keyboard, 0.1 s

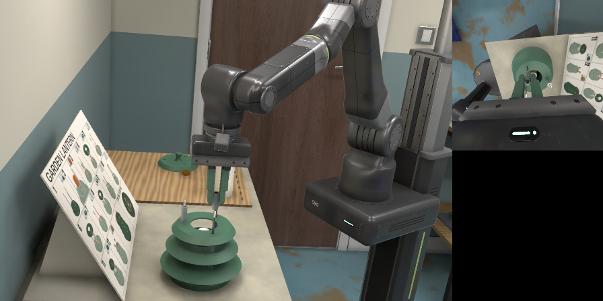R 20 453 992, 0 100 0, -100 0 -9, 12. Base. Camera 1478, 3 34 94, 100 -9 0

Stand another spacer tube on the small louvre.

> f1 x5
